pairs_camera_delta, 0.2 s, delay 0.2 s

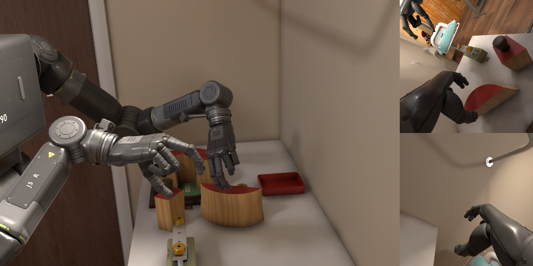R -33 87 842, 67 72 14, 72 -59 -37, 70, tips 15 4 125, 23 89 126, 6 89 125, -10 40 66, -22 39 59. L 71 117 1165, 36 90 25, 28 -36 89, 67, tips 15 -6 124, 24 -88 125, 6 -87 125, -10 -40 66, -22 -39 59. Base. Camera 653, -6 -94 -35

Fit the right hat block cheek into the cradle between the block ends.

R: position x=+0 y=+0 z=+0 grip=+1 thumb thumb_x=+0 thumb_y=+0 thumb_z=+0 index index_x=+0 index_y=+0 index_z=+0 middle middle_x=+0 middle_y=+0 middle_z=+0 ring ring_x=+0 ring_y=+0 ring_z=+0 little little_x=+0 little_y=+0 little_z=+0 | L: position x=+1 y=+5 z=+1 rotation rx=+0.0 ry=+0.5 rz=-0.3 grip=-1 thumb thumb_x=+0 thumb_y=+0 thumb_z=+0 index index_x=+0 index_y=+0 index_z=+0 middle middle_x=+0 middle_y=+0 middle_z=+0 ring ring_x=+0 ring_y=+0 ring_z=+0 little little_x=+1 little_y=+0 little_z=+0 | base forward=+0 left=+0 turn_left=+0.0
